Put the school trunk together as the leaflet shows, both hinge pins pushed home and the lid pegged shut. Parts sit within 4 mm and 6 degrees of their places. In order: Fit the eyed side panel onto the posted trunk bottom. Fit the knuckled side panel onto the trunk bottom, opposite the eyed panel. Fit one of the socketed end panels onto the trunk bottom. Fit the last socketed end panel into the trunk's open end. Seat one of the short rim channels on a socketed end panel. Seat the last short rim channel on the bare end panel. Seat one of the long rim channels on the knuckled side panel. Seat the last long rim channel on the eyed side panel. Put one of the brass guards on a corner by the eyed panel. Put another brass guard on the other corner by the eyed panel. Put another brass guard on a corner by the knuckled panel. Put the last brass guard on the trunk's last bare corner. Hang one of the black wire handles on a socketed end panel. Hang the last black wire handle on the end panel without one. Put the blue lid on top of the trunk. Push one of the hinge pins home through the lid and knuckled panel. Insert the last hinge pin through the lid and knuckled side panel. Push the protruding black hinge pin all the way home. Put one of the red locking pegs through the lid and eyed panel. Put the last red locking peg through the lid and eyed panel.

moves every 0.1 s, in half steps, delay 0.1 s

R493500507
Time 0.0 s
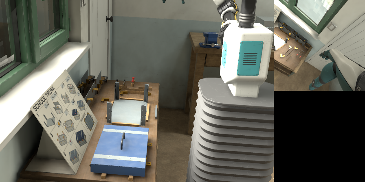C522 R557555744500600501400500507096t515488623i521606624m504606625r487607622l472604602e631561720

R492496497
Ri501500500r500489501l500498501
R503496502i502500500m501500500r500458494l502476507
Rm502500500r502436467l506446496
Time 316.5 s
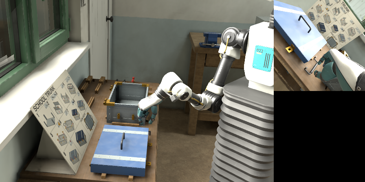C522 R518672570497599510403499477012t515527625i515566626m507543575r490541566l478539559e600661611

R508492503506484501500
hold
hold
hold
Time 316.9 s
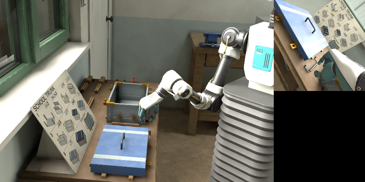C522 R519671570495599513406500466012t515527625i515566626m507543575r490541566l478539559e600661612

hold
R503496499500498500500
hold
R503496499500500500500
hold
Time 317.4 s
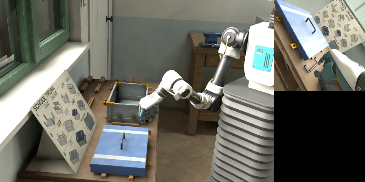C522 R519670570495599513406500465012t515527625i515566626m507543575r490541566l478539559e600661613

hold
R502496501501490503500
R502496501501478506500
R501498503504466509500
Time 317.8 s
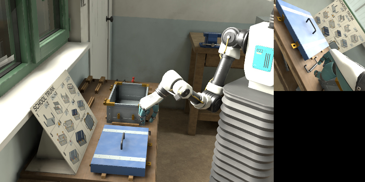C522 R518671570493599513409499460012t515527625i515566626m507543575r490541566l478539559e600662614

R499498502505462510500
R501498503505460510500
R502496501504460512500
R502496501506460513500
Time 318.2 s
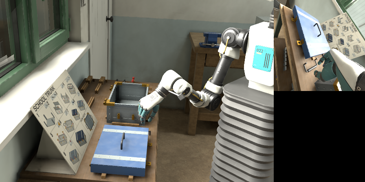C522 R518671571484598514420496440012t515527625i515566626m507543575r490541566l478539559e599662620

R501498503506460513500
R501498503508460514500
R501500503508460514500
R502498501508462514500
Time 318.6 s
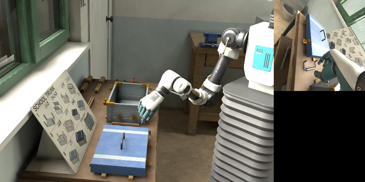C522 R517671571472595513440492421012t515527625i515566626m507543575r490541566l478539559e599662628

R501498503508462517500
R501498503508462517500
R501498503508462517500
R501498503508464517500
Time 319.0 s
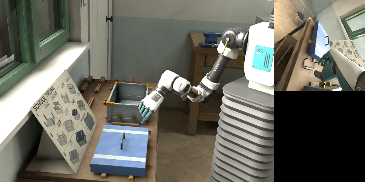C522 R516671572459591509462492408012t515527625i515566626m507543575r490541566l478539559e597661636

R502498504510464518500
R501498503508468517500
R501498503507472516500
R502498501504478512500
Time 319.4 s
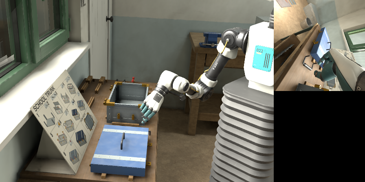C522 R516671572448585504485495401012t515527625i515566626m507543575r490541566l478539559e595659644

R502498501504484509500
hold
hold
hold
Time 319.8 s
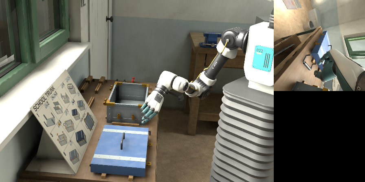C522 R515671572443582500494496400012t515527625i515566626m507543575r490541566l478539559e595658648

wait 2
R503516499
R501536498500498500500
R501552498
R501550498
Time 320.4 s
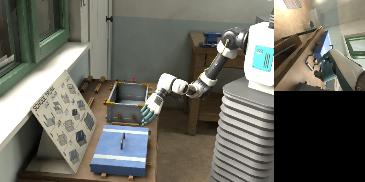C522 R515675572443582500495497400012t515527625i515566626m507543575r490541566l478539559e596658648

R502540497
R502530497
R501516498
hold
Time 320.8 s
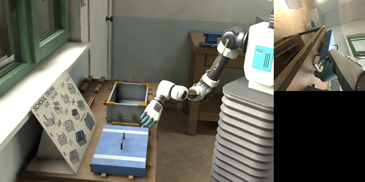C522 R515683572443582500495496400012t514527625i515566626m507543575r490541566l478539559e599660647

Rt501500500
hold
Rt502499500
Rt502505500i501494500
Rt501505500
Ri500494500
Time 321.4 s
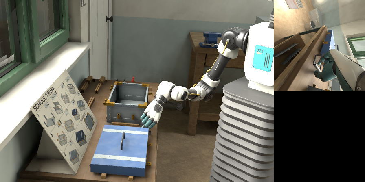C522 R515683572443582500495497400010t514528624i515564626m507543575r490541566l478539559e600660647

Rt501506500i500494500
Rt502505500i501494500
Rt502506500i501493500
Rt501506500i501492499
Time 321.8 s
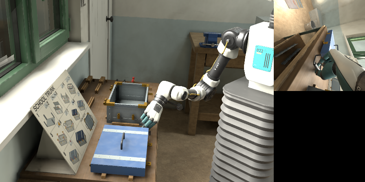C522 R515683572443582500495496400002t514534625i516558626m507543575r490541566l478539559e600660647

Rt501503499i501495498
Rt501507498i501492497m500500498r500500499l501500499
Rt502511496i502488495m500500497r500500497l501500497
Rt502513496i502486495m500500497
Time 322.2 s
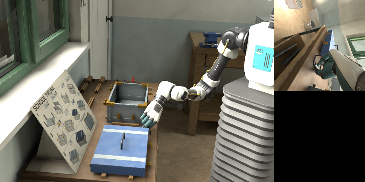C522 R515683572443582500495496400000t514535625i516557626m507543574r490541565l479539559e600660647

Rm500500497r500500497
Rm500500497r500500497l500500498
Rm500500497l501500498
Rm500500497r500500497l501501498
Rt501509498m500500497r500498499l501499499
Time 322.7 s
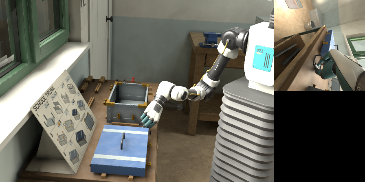C522 R515683572443582500495496400000t514536624i516556626m507544569r490540561l479539555e600660647

Rt502512496l501499500
Rr499498499l501499500
hold
Ri502489496
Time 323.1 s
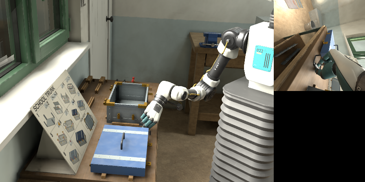C522 R515683572443582500495496400000t514536624i516556626m507544567r490538560l480538554e600660647

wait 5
R503498499
R503494499
R501492498500500500500
R500488500
R501482498
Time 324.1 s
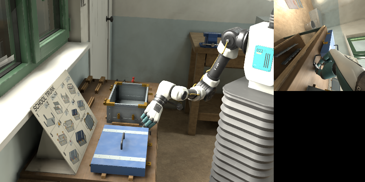C522 R515683572443582500495496400000t514536624i516556626m507544567r490538559l479538554e600660647

R503478499
R503476499
R503472499
R501472498
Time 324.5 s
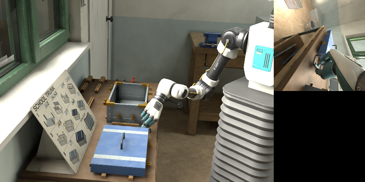C522 R515680572443582500495496400000t514536624i516556626m507544566r490538559l479538554e599659647

R501472498
R501478498
R503484499
hold
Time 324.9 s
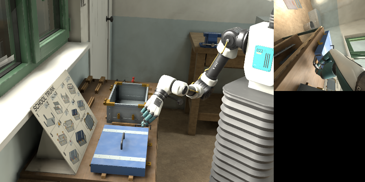C522 R515675572443582500495496400000t514536624i516556626m507544566r490538559l479538554e596659648

R502494501
hold
hold
hold
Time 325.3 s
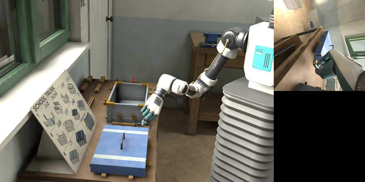C522 R515675572443582500495496400000t514536624i516556626m507544566r490538559l479538554e596658648

R501478498505500503500
R500462496510500506500
R496454491520498513500
R492464486528496515500
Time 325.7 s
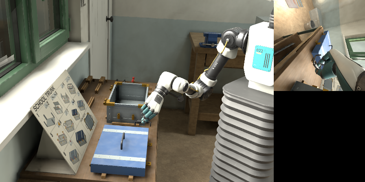C522 R515670572441580503495500400000t514536624i516556626m507544566r490538559l479538554e595659646

R486470477533494518500
R484476473536494518500
R485480472538494514500
R487480471539494513500
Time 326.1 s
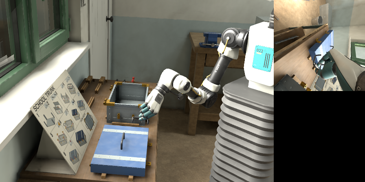C522 R511665568432571517498522402000t514536624i516556626m507544566r490538559l479538554e597662627

R490482468538492512500
R491484469538492512500
R491488469539492510500
R491490469540494508500
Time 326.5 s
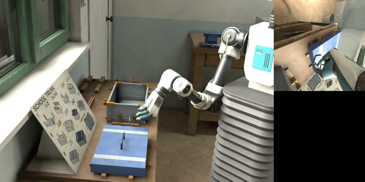C522 R508662563425559530500545411000t514536624i516556626m507544566r490538559l479538554e598660607

R492492467538494507500
R492492467539494505500
R492494467539494505500
R492496467540494504500
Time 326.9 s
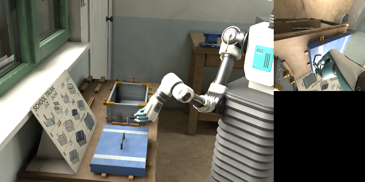C522 R506661557422547541502567426000t514536624i516556626m507544566r490538559l479538554e599655593

R494498468540494504500
R494498468540494504500
R496498469540494504500
R495500471538496503500
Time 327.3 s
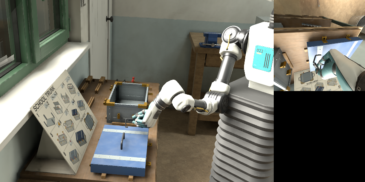C522 R504661551419533549502584446000t514536624i516556626m507544566r490538559l479538554e599649583

R496500472538496503500
R498500473538496503500
R500500474534496502500
R502500478528498501500
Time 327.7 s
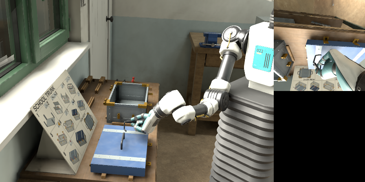C522 R503661546417519553502595470000t514536624i516556626m507544566r490538559l479538554e596643576

R502498485521498501500
R504498490516498501500
hold
R504498498504500500500
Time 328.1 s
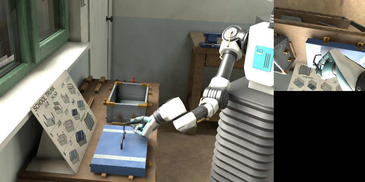C522 R503661543417511554502599483000t514536624i516556626m507544566r490538559l479538554e594639573

hold
hold
hold
R503498499
R503504499
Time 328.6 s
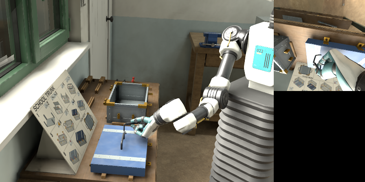C522 R503661543417510555502599484000t514536624i516556626m507544566r490538559l479538554e594639572

R503508499
R502508501
R502506501
R502506501
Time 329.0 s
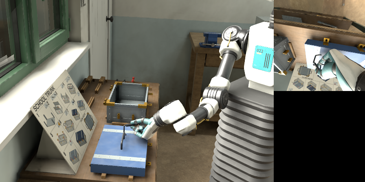C522 R503663543417510555502599484000t514536624i516556626m507544566r490538559l479538554e594639572

R503504499
R503502499
R503500499
hold
